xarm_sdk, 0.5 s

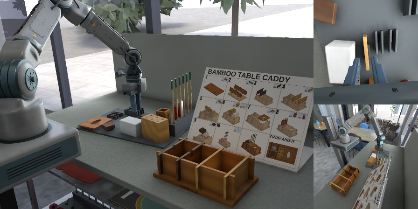R 578 47 896, 0 0 -100, 99 14 0, 21. Base. Camera -325 -913 1345, 69 65 -32, 66 -75 -7
arm.set_servo_cartesian([577.6, 47.0, 896.2, -179.7, 0.2, 98.0])
arm.set_gripper_position(164)
base.move(0.0, 0.0, 0.0)

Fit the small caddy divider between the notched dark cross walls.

arm.set_servo_cartesian([577.8, 45.1, 882.2, -179.8, -0.4, 98.7])
